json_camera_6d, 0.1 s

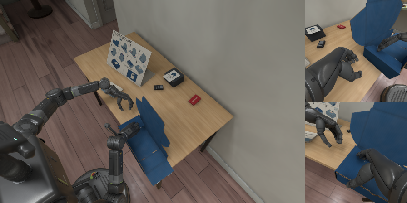R -159 179 1112, -19 20 96, 76 -59 27, 96, tips 15 -9 123, 21 106 124, 4 106 125, -12 107 122, -28 104 102. L -184 50 1192, 11 92 38, -98 17 -11, 36, tips 15 -22 124, 21 -72 125, 4 -73 125, -13 -75 122, -27 -77 109. Base. Camera 1091, -1 -56 -83
{"right": {"position": [-0.159, 0.179, 1.112], "rotation": [-0.625, -0.780, 0.034, 0.757, -0.594, 0.273], "gripper": 0.096, "thumb": [0.015, -0.009, 0.123], "index": [0.021, 0.106, 0.124], "middle": [0.004, 0.106, 0.125], "ring": [-0.012, 0.107, 0.122], "little": [-0.028, 0.104, 0.102]}, "left": {"position": [-0.184, 0.050, 1.192], "rotation": [0.163, 0.362, -0.918, -0.980, 0.167, -0.108], "gripper": 0.036, "thumb": [0.015, -0.022, 0.124], "index": [0.021, -0.072, 0.125], "middle": [0.004, -0.073, 0.125], "ring": [-0.013, -0.075, 0.122], "little": [-0.027, -0.077, 0.109]}, "base": [0.000, 0.000, 0.000]}

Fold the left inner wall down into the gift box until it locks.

{"right": {"position": [-0.160, 0.180, 1.114], "rotation": [-0.629, -0.776, 0.032, 0.751, -0.597, 0.281], "gripper": 0.096, "thumb": [0.014, -0.007, 0.123], "index": [0.021, 0.107, 0.124], "middle": [0.004, 0.104, 0.126], "ring": [-0.013, 0.107, 0.122], "little": [-0.028, 0.104, 0.102]}, "left": {"position": [-0.193, 0.052, 1.185], "rotation": [0.029, 0.477, -0.879, -0.992, 0.123, 0.035], "gripper": 0.040, "thumb": [0.015, -0.019, 0.124], "index": [0.021, -0.074, 0.125], "middle": [0.004, -0.075, 0.125], "ring": [-0.013, -0.075, 0.122], "little": [-0.027, -0.077, 0.109]}, "base": [0.000, 0.000, -0.001]}
